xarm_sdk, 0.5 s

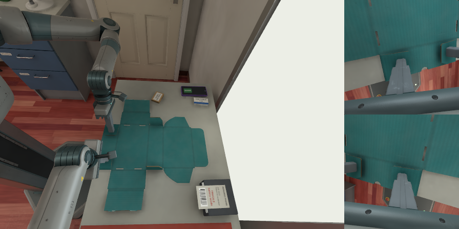R 434 -67 25, 0 30 -95, 0 -95 -30, 0. L 432 78 25, 0 -31 -95, 1 -95 31, 0. Base. Camera 667 -285 713, 7 55 -83, 100 -2 8
right.set_servo_cartesian([433.6, -66.7, 24.8, -162.5, 0.1, 0.1])
right.set_gripper_position(0)
left.set_servo_cartesian([431.9, 77.9, 25.3, 162.2, 0.1, 0.6])
left.set_gripper_position(0)
base.move(0.0, 0.0, 0.0)

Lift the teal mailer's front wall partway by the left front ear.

right.set_servo_cartesian([490.2, -110.1, 72.0, -173.6, -4.2, -0.1])
left.set_servo_cartesian([396.1, 141.2, 58.4, 171.6, 3.4, 0.4])
base.move(-0.1, -0.1, 0.0)
